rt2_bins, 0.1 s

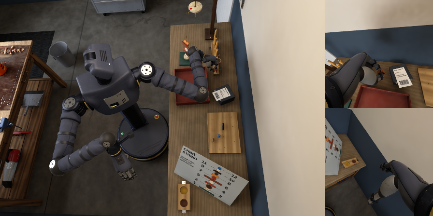R 497 -74 1263, 0 0 -100, 100 0 0, 96, tips 15 -12 123, 21 106 124, 4 106 125, -13 107 122, -28 104 102. L 103 666 1053, 42 3 -91, 7 -100 -1, 0, tips 16 -37 124, 17 -56 125, 6 -45 63, -10 -43 56, -22 -42 51. Camera 783 125 2424, -39 7 -92, 43 90 -12

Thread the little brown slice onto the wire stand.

0 128 128 128 128 128 128 0 128 128 128 128 128 128 128 128 128 128 128 128 128 128 128 110 127 134 128 128 134 255 129 128 128 128 128 128 128 128 128 128 128 128 128 128 128
